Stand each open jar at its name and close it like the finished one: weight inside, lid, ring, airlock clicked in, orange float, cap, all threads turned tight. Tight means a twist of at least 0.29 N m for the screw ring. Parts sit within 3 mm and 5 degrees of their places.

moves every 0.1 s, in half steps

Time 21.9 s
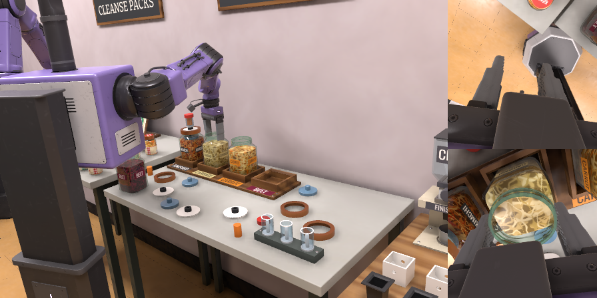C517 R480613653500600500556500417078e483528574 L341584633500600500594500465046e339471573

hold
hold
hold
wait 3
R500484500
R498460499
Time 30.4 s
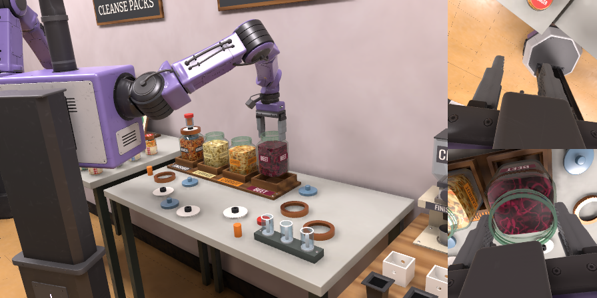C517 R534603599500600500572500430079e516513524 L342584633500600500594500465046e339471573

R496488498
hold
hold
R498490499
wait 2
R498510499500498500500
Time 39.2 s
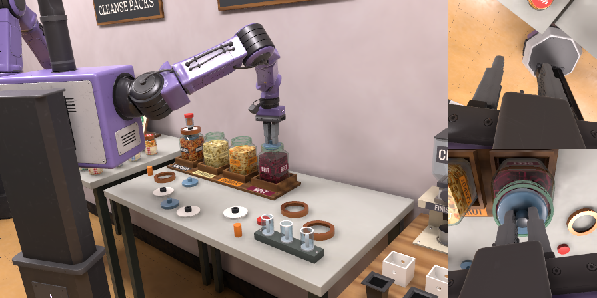C517 R533608599500600500582500443016e517516525 L341584633500600500594500465046e339471573

R500550500
R499534497e504518510
R500516500e504512502
hold
hold
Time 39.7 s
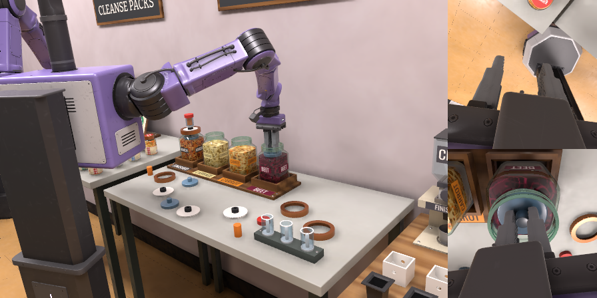C517 R533614599500600500583500444016e517519527 L341584633500600500594500465046e339471573

hold
R500502500500500500515
hold
hold
R500498500
hold
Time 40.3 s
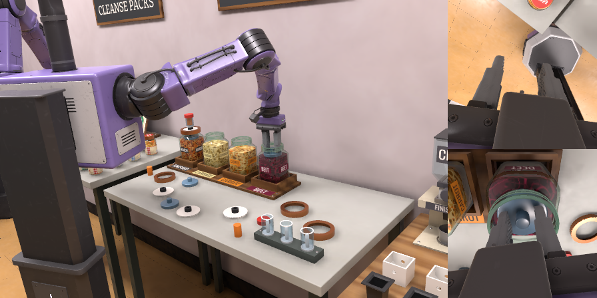C517 R533615599500600500583500444031e517519527 L342584633500600500594500465046e339471573

hold
R500496500
R500474500
R498448499
R486424496500498500500
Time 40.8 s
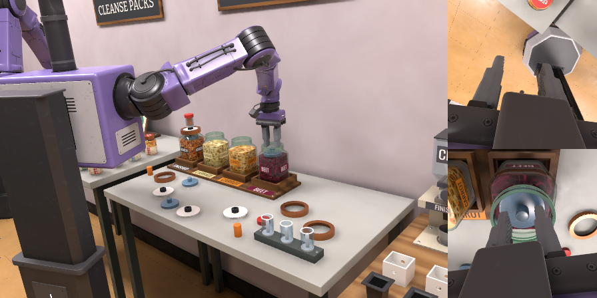C517 R533609599500600500582500443031e517517526 L342584633500600500594500465046e339471573

R469418491
R435442484500494500500e496472464
R405476478500492500500e496480468
R387512475499488502500e498488480
R381534473497488501510e495490496
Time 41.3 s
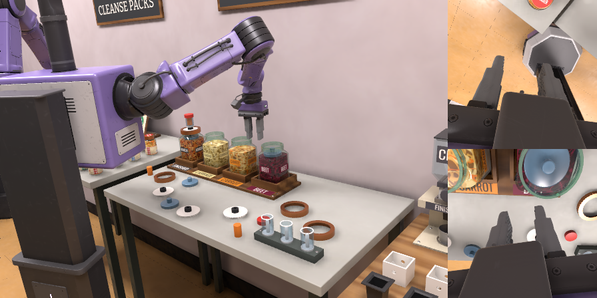C517 R516601595500600501586500448034e516511519 L341584633500600500594500465046e339471573

R381546473497488501500e496492509
R381550473500488500500e494492519
R381550473500488500500e491490531
R380550472499488502500e487490542
R380550472499490502500e481490555
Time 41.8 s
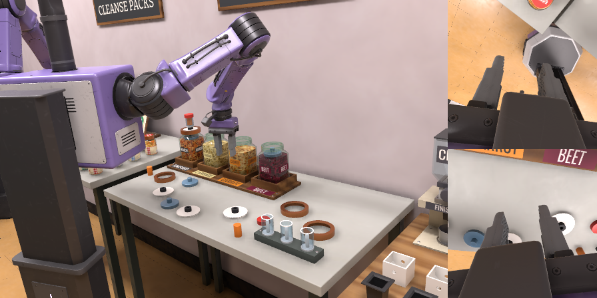C517 R489612589501600500590499456041e514509524 L341584633500600500594500465046e340471573

R381550473501490503500e478494564
R381550473502488501500e470494577
R381552473501488503500e464498587
R381552473499488502500e453504597
R381550473499490502500e445512601
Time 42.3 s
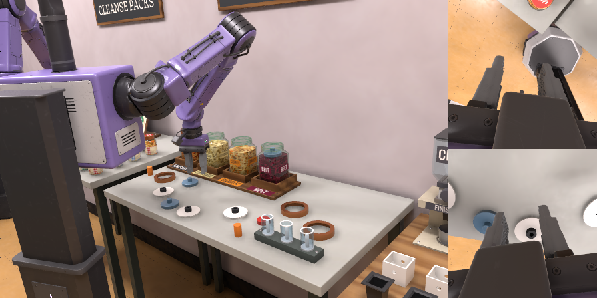C517 R462624583500600500593499464041e507508542 L342584633500600500594500465046e340471573

R381550473500490500500e438520602
R383550473502490501500
R397544477501490503500
R416534483501492503500
R450520490
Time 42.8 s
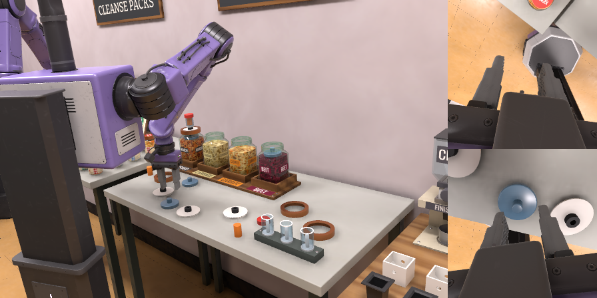C517 R440634577500600500596500471041e492513563 L341584633500600500594500465046e340471573

R478510495
hold
hold
R500500500500498500500
hold
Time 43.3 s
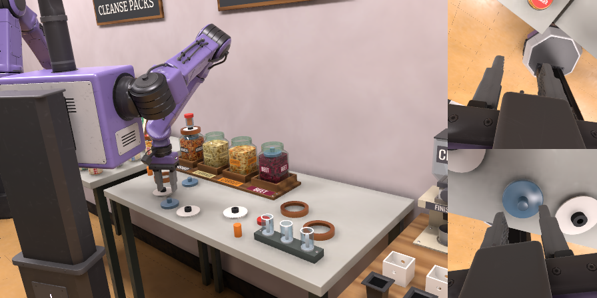C517 R438634577500600500596500472041e490514565 L342584633500600500594500465046e339471573

hold
R502524501
R503546499e499540519
R503560499e497552523
R500554500e499548519
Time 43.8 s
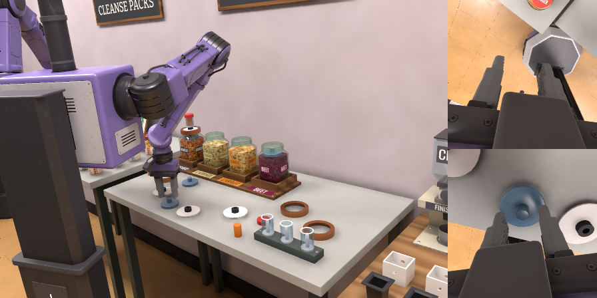C517 R438642577500600500596500472041e489520568 L341584633500600500594500465046e339471573

R500536500
R500516500
hold
R500500500500500500469
hold
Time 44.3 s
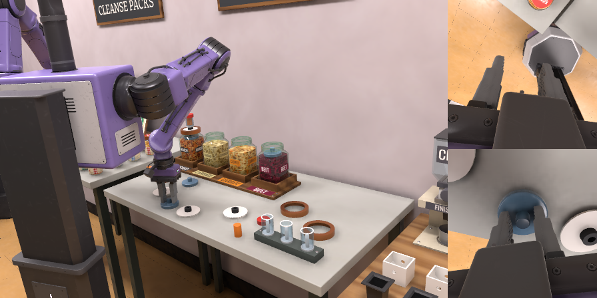C517 R438646577500600500596500472017e489524570 L341584633500600500594500465046e339471573

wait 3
R500500500500500500493
hold
hold
R503468503
R506438511
R516408530e520426456
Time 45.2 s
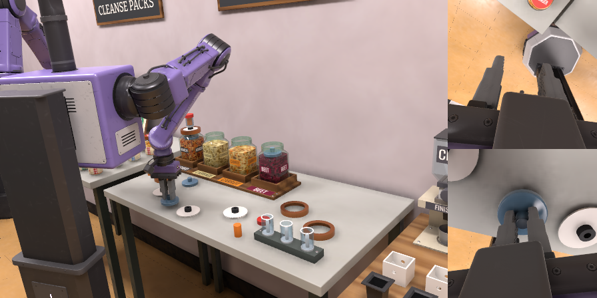C517 R439643577500600500596500472016e489519568 L342584633500600500594500465046e339471573

R527400550e529430445
R541404573e538446440
R551418591e534468449
R556432601e531488463
R558438606e523498477
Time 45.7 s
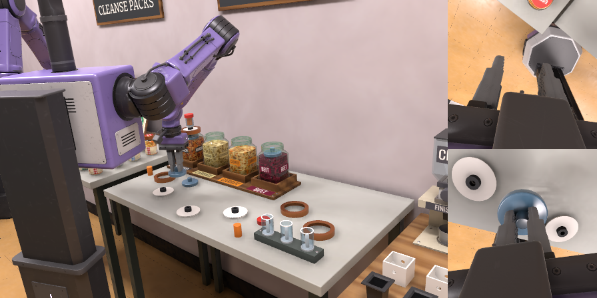C517 R448621594500600500596500472016e496509557 L342584633500600500594500465046e339471573

R560442607e516504487
R560442607e508508497
R560444607e502510505
R560444605e495512513
R560444607e490514520
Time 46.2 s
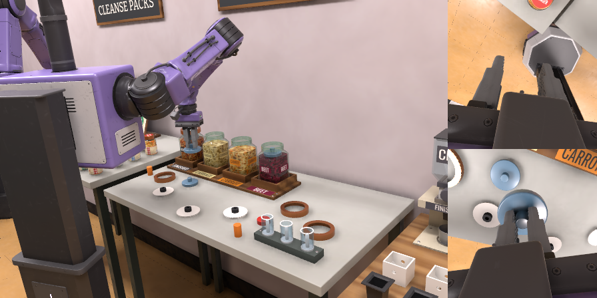C517 R461608618500600499596500472016e498511556 L341584633500600500594500465046e339471573

R558442606e483516525
R558442606e477520534
R558446606e467524543
R560460605e462536549
R556480599e456550553
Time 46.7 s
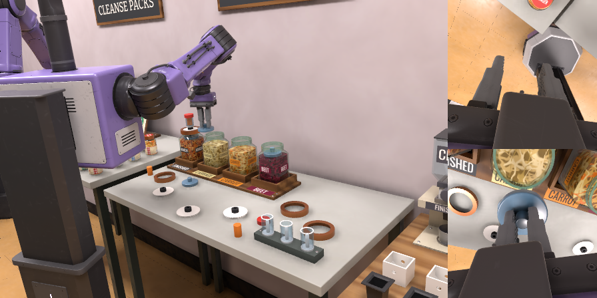C517 R473597640499600499596500472016e493516564 L341584633500600500594500465046e340471573

R542512576
R526540547
R512538522
R506522507
hold
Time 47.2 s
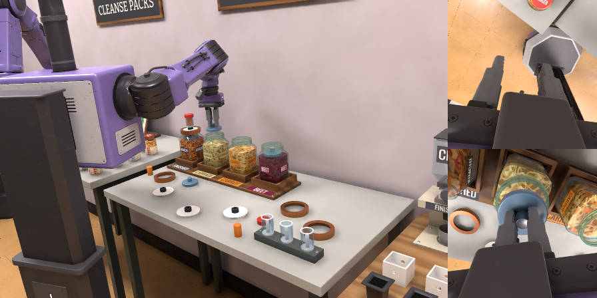C517 R481601653500600500596500472016e487525572 L342584633500600500594500465046e340471573

hold
hold
R498522499
R498544499
R499560497
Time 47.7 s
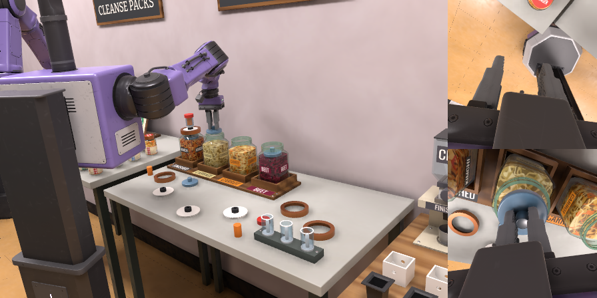C517 R480603653500600500596500472016e486527572 L341584633500600500594500465046e339471573

R500560500
R500550500
R498536499
hold
hold
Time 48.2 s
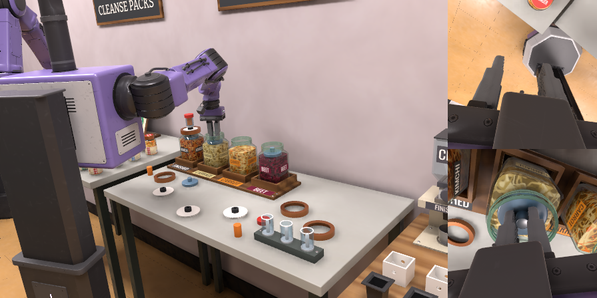C517 R480615653500600500596500472017e486532573 L341584633500600500594500465046e339471573

R501500498
hold
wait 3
R500502500500500500515
R500500500
hold
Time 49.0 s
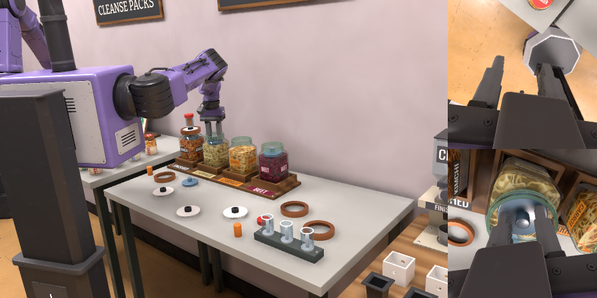C517 R480615652500600500596500472031e486532573 L341584633500600500594500465046e339471573

hold
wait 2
R500488500
R500464500
R497440497e512470488
R491422490
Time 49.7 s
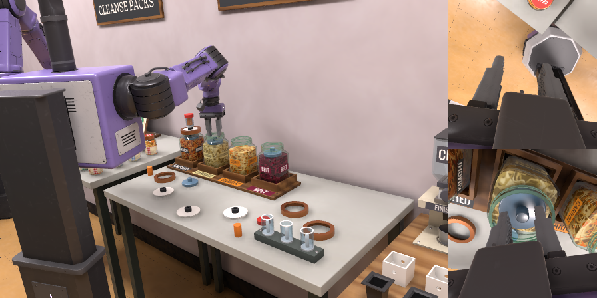C517 R480609652500600500596500472031e486529573 L342584633500600500594500465046e340471573

R476428475
R459450453
R440484432
R430514419e525456465
R426538417500500500510e520472473
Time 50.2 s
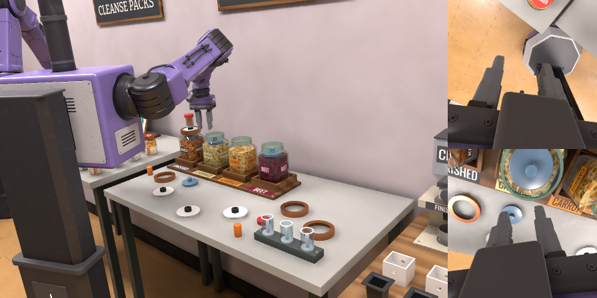C517 R472600643500600500596500472031e491517565 L341584633500600500594500465046e339471573

R430556419e511484483
R436570426e504496495
R441582434e497510507
R451594445e490522518
R463604459e487538525
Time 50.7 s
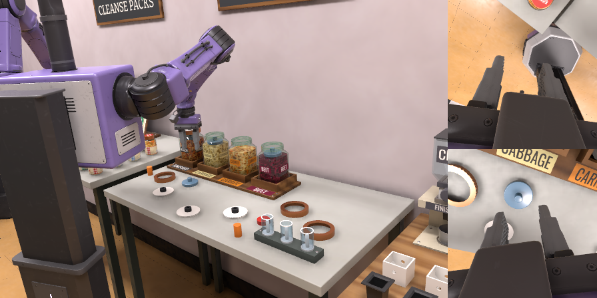C517 R457614627501600501596500472041e492516565 L341584633500600500594500465046e339471573

R477602473
R485590483
R494564493
R497534497
hold
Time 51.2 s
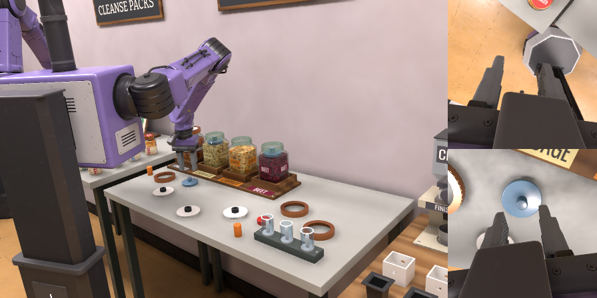C517 R453634622500600500596500472041e489524570 L342584633500600500594500465046e340471573

hold
hold
hold
R499522502
R499546502e495536511
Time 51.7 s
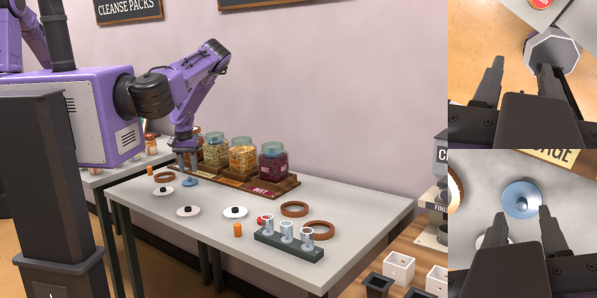C517 R453637622500600500596500472041e489525570 L341584633500600500594500465046e340471573

R499560502
R499554502
R500536500
hold
hold
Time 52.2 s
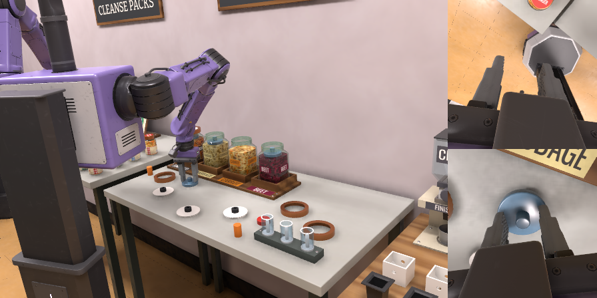C517 R453646622500600500596500472041e487532572 L341584633500600500594500465046e339471573

R500498500500500500469
hold
hold
R500500500
hold
R500500500500500500493
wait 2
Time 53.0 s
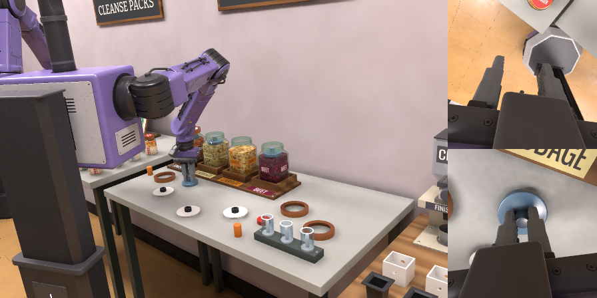C517 R453645622500600500596500472016e487532572 L341584633500600500594500465046e339471573

R500474500
R503444499
R510412502e521444474
R518394499e530440465
R532386502e535440456
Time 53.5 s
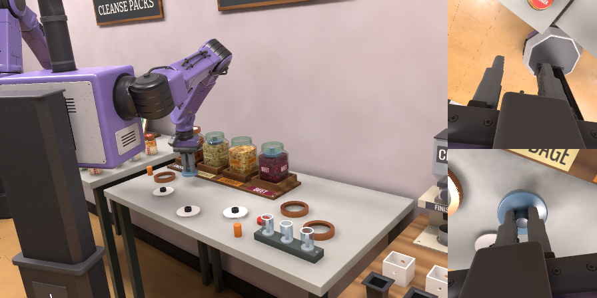C517 R454633622500600500596500472016e490524569 L341584633500600500594500465046e339471573

R545388501e535442452
R559396505e537452448
R572404504e537460446
R585414505e539474447
R595422505
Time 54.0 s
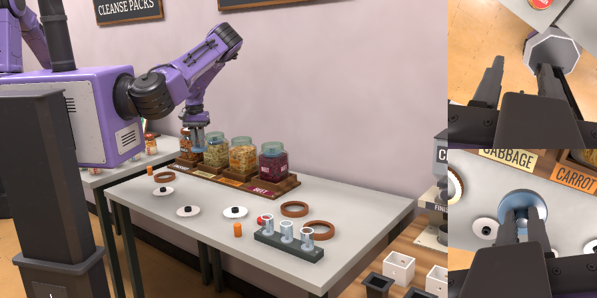C517 R468610623500600500596500472016e499513557 L341584633500600500594500465046e339471573

R604434506
R607442508
R610450507e529504462
R610454507e526508468
R608472506e523516477
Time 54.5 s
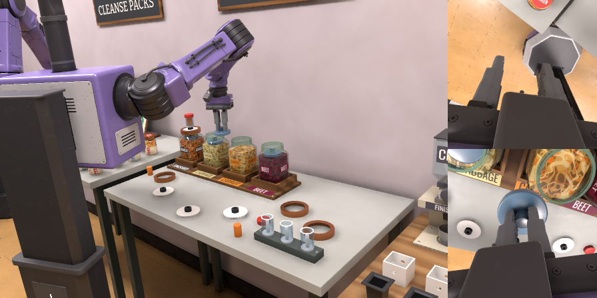C517 R492597625500600500596500472016e506512547 L341584633500600500594500465046e339471573

R599492506e518520488
R572522504
R544540503
R517536501
hold
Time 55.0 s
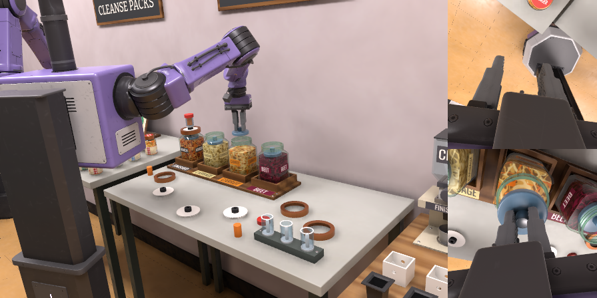C517 R507600626500600500596500472016e509517546 L342584633500600500594500465046e339471573

hold
R498498499
hold
R500504500
R500522500
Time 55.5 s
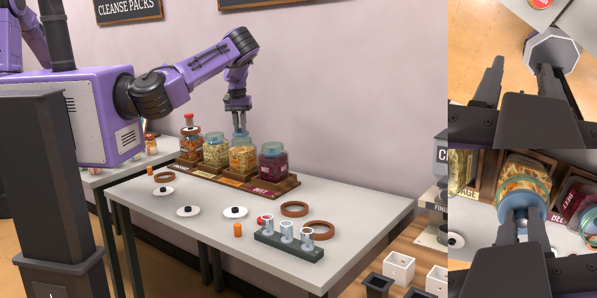C517 R507601626500600500596500472016e509517547 L342584633500600500594500465046e339471573

R500542500
R500558500
R500562500
R500550500
R500534500
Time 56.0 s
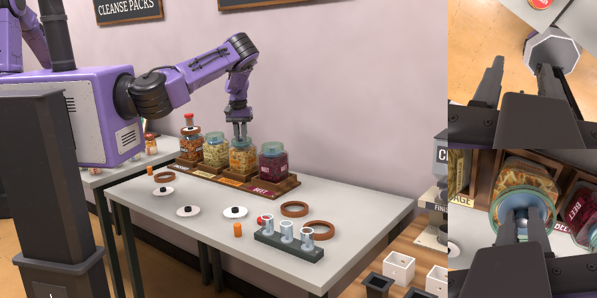C517 R507612626500600500596500472016e508522550 L342584633500600500594500465046e340471573

R500516500
hold
hold
hold
R500502500500500500515
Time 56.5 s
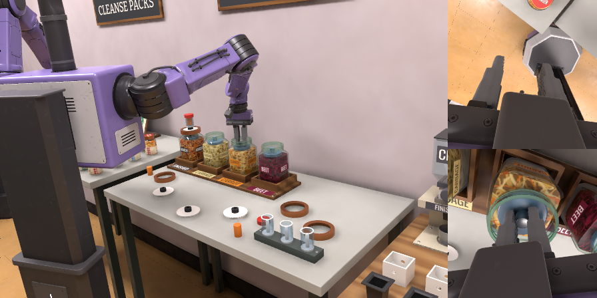C517 R507614626500600500596500472016e508523550 L341584633500600500594500465046e340470573

hold
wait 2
R500498500
hold
R500494500
R500478500e504496491
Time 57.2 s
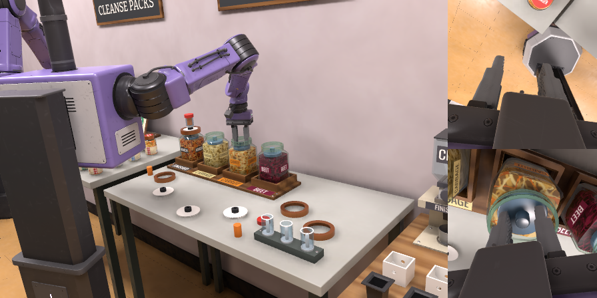C517 R507614626500600500596500472031e508523550 L341584633500600500594500465046e340471573

R500458500e505490487
R500444500
R498442499
R498460499
hold
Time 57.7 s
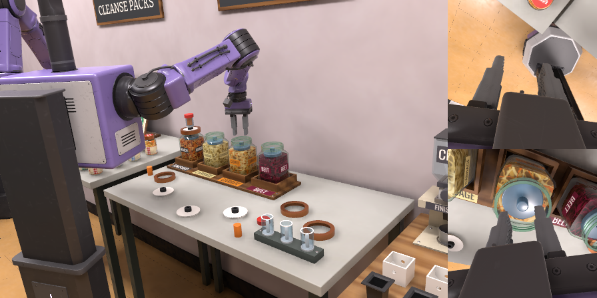C517 R507604626500600500596500472031e509519547 L341584633500600500594500465046e339471573

hold
hold
hold
hold
B500500496
B501500485
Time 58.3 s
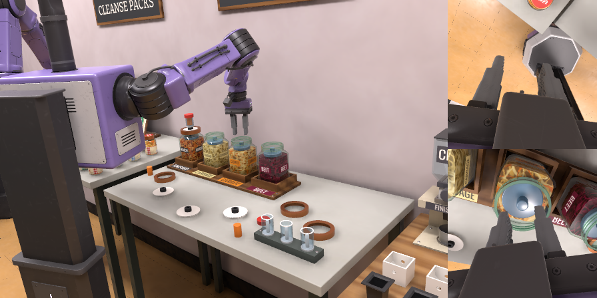C517 R507604625500600500596500472031e509519547 L342584633500600500594500465046e340471573

B503500469
R505500498 B504500452
L506498500 B505500439
R506502496 L506498500 B506500431
R502500496 B507500427
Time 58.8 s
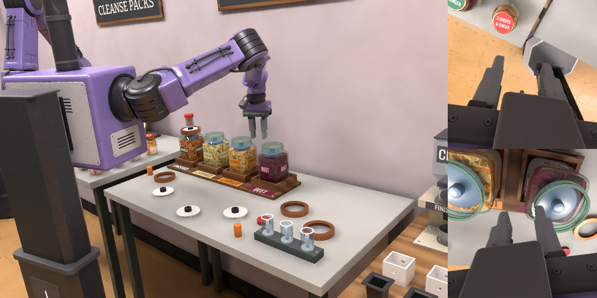C517 R523604608500600500591500458031e513518527 L360584640500600500588500452046e351471582

R499500497500502500500 B507500427
B506500431
B506500439
B505500452
R499498502 L498500499 B504500467
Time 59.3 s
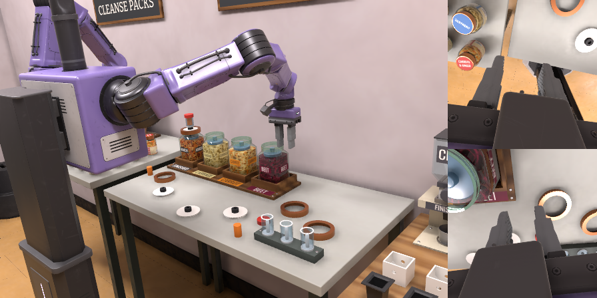C517 R542604575500600500578500437031e514518500 L393584645500600500574500432046e369471591

B502500484
R496498505500498500500 L493500501
hold
hold
hold
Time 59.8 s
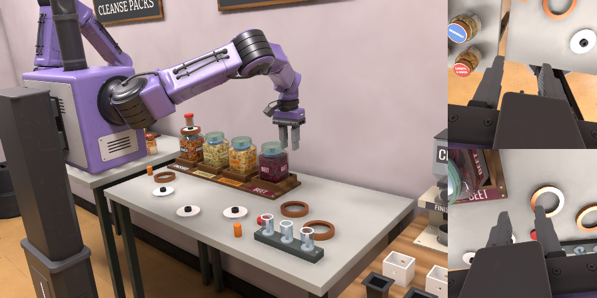C517 R545604569500600500575500434031e514518497 L398584645500600500570500429046e371471592

L503500499
hold
hold
hold
R473510497
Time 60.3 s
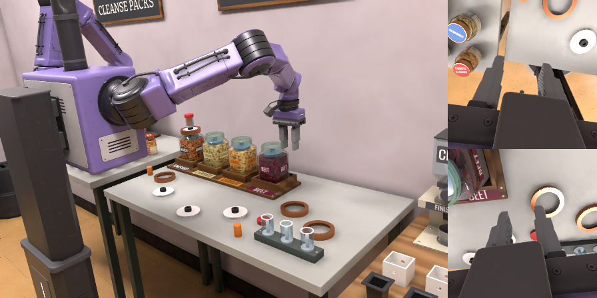C517 R545604569500600500575500434031e514518497 L398584645500600500571500429046e371471592

R444520494500500500514
R411532489500498500500
R395536487e497486481
R382542486500498500500e498492488
R380542487500498500500
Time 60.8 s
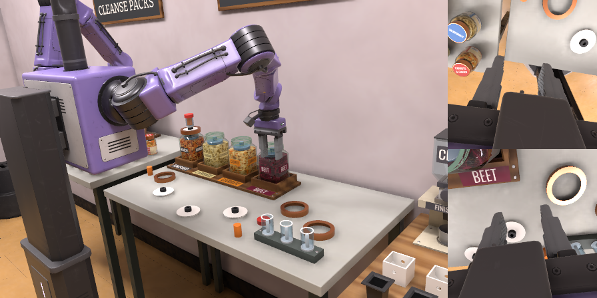C517 R526610567501600500576500435045e513516494 L398584645500600500571500429046e371471592

R380544487
R380544487499498502500
R381544485499498502500e493490527
R381542485e494496536
R381542485500498500500e492498546
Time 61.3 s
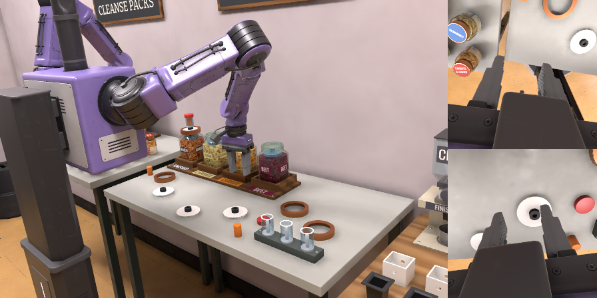C517 R499620564501600500577499436045e512513499 L398584645500600500571500429046e371471592

R380542487502498501500
R380544487501496503500
R380544487e477506577
R381544485e472514584
R382542486500498500500e468520587
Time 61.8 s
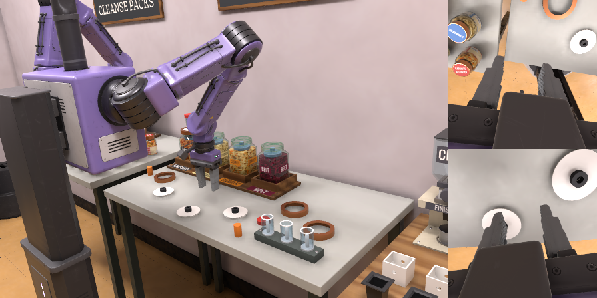C517 R475629561500600500578500438045e507514516 L398584645500600500571500429046e371471592

R397536488
R418530490
R450518495
R477508497
hold
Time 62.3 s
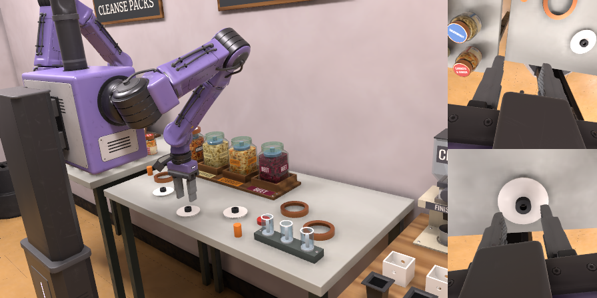C517 R456636559501600500579500438045e501517529 L398584645500600500571500429046e371471592

hold
hold
R501520498
R502542496
R502554496
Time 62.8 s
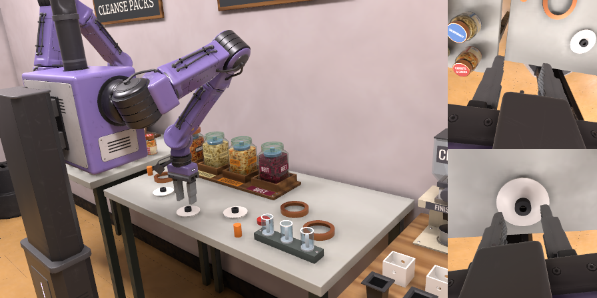C517 R456638559500600500578500438045e501520530 L398584645500600500571500429046e371471592

R503550499e503544514
R500532500
R500514500
hold
R500500500500500500470
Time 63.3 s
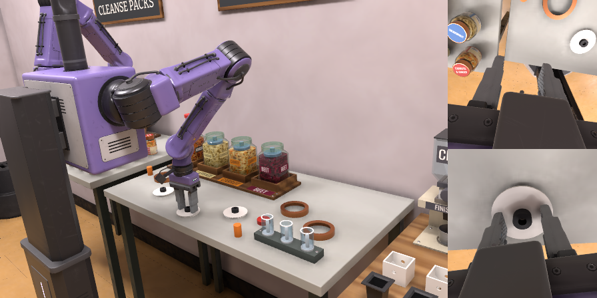C517 R456646559500600500579500438045e501526532 L398584645500600500571500429046e371471592

hold
hold
hold
hold
hold
R503470503500500500490
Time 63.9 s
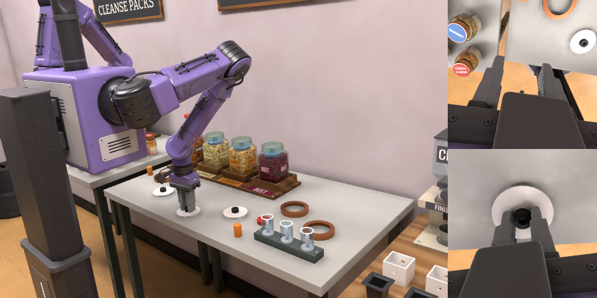C517 R456646559500600500579500438022e501526532 L398584645500600500571500429046e371471592

R509440510
R523412529e505432461
R538404550e509438452
R551410571e509456456
R561420584e507474466
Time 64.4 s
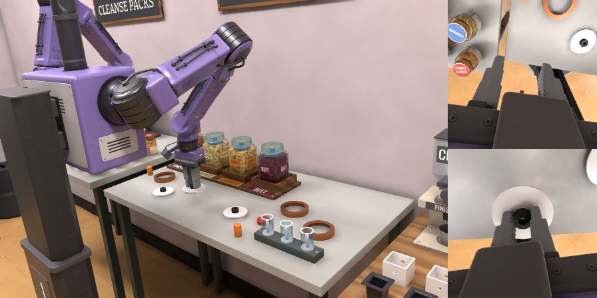C517 R463627568500600500579500438022e503514524 L398584645500600500571500429046e371471592

R568430591e507488479
R569434594e505496489
R571436594e503502499
R569436594e499506508
R569436594e493506517
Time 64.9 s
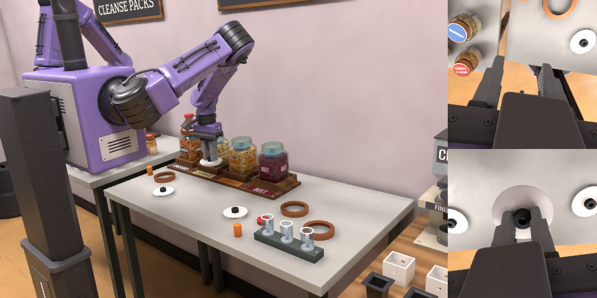C517 R479612589500600500579500438022e503513522 L398584645500600500571500429046e371471592

R569436594e489510526
R571434594e484512532
R571434594e481518540
R569438594
R571442594
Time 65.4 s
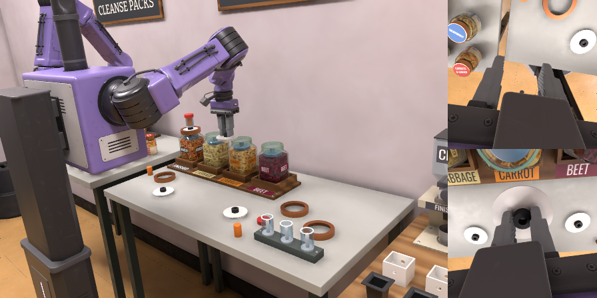C517 R495598611499600499579500438022e500516530 L398584645500600500571500429046e371471591

R569464594
R565488588
R547524565
R530548538
R513544516
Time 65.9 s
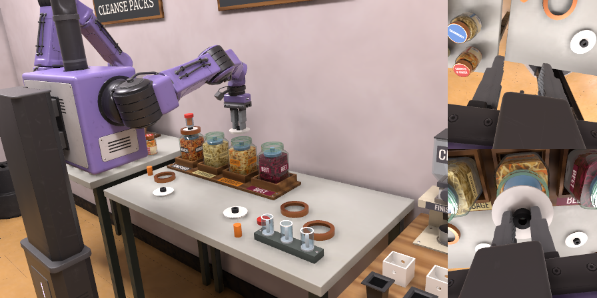C517 R506599626499600499579500438022e490528544 L398584646500600500571500429046e371471591

R507524505
hold
hold
hold
R500516500
